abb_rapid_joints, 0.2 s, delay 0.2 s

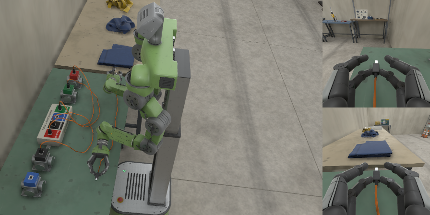R joints 21 -33 22 97 83 84 -27, 280 -513 88, -3 -95 -30, -100 3 0, 36, tips 18 -26 147, 18 26 146, -18 14 144, -18 -14 144. L joints -26 -46 40 88 55 146 -42, 258 351 88, 0 95 -31, 100 -1 0, 36, tips 18 26 146, 18 -26 147, -18 -15 144, -18 14 144. Torso joints 746. Base. Camera 61 1324 1502, -6 -73 -68, -99 -3 12
T_ROB_R: MoveAbsJ [20.7,-32.5,22.3,97.0,83.4,84.0,-26.9], vmax, fine, tool0;
T_ROB_R: g_MoveTo 35.6;
T_ROB_R: Set_thumb [18.4,-25.6,146.9];
T_ROB_R: Set_index [18.4,26.0,146.5];
T_ROB_R: Set_middle [-18.4,14.3,144.0];
T_ROB_R: Set_ring [-18.4,-14.1,144.4];
T_ROB_L: MoveAbsJ [-26.2,-46.3,40.2,88.1,54.8,145.6,-41.5], vmax, fine, tool0;
T_ROB_L: g_MoveTo 36.3;
T_ROB_L: Set_thumb [18.4,26.1,146.4];
T_ROB_L: Set_index [18.4,-26.2,146.6];
T_ROB_L: Set_middle [-18.4,-14.6,144.4];
T_ROB_L: Set_ring [-18.4,13.8,144.2];
Set_torso [746.0];
Set_base [0.0,0.0,0.0];

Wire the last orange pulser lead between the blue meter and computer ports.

T_ROB_R: MoveAbsJ [20.6,-32.2,22.2,96.7,83.4,84.1,-27.0], vmax, fine, tool0;
T_ROB_R: g_MoveTo 35.7;
T_ROB_R: Set_thumb [18.4,-25.7,146.9];
T_ROB_R: Set_index [18.4,26.1,146.4];
T_ROB_R: Set_middle [-18.4,-4.2,135.3];
T_ROB_R: Set_ring [-18.4,4.8,135.5];
T_ROB_L: MoveAbsJ [-26.1,-46.0,40.1,87.8,54.9,145.4,-41.5], vmax, fine, tool0;
T_ROB_L: g_MoveTo 36.4;
T_ROB_L: Set_index [18.4,-26.3,146.6];
T_ROB_L: Set_middle [-18.4,4.1,135.5];
T_ROB_L: Set_ring [-18.4,-5.2,135.2];
Set_base [-2.0,-0.7,0.0];
